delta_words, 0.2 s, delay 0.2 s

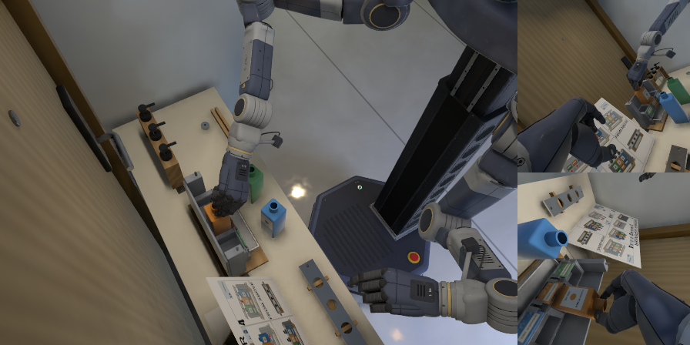R -107 875 412, -63 74 -22, 30 -3 -95, 8, tips 15 31 124, 15 64 125, 7 45 63, -10 43 56, -22 42 51. L 195 803 201, -56 82 11, 80 57 -15, 26, tips 15 -19 124, 15 -75 125, 6 -43 74, -10 -41 66, -21 -39 60. Base. Camera 1058, -1 87 50, 100 1 0

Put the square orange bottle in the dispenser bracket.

R down 4 close 2t499499500i500501500m500500500r500499500l500500500 L right 0 open 1t500500500i500500500m500500500r500500500l500500500 B500500500
